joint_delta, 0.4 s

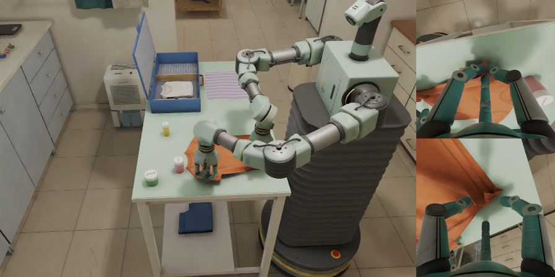R joints 88 -6 -100 97 -122 96 138, 372 128 894, 0 0 -100, -44 90 0, 59, tips 0 -38 147, 33 19 147, -33 19 147. L joints 82 31 -89 77 -128 103 36, 584 204 886, 0 0 -100, 93 37 0, 2, tips 0 9 148, 7 -4 148, -8 -5 149. Torso joints 376. Base. Camera 601 1084 1855, -2 -75 -66, -100 3 -1

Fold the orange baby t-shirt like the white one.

R500501500504499500503500t500500500i500500500m500500501 L512502499508500511501546t500467476i463522462m540524459 B500500500
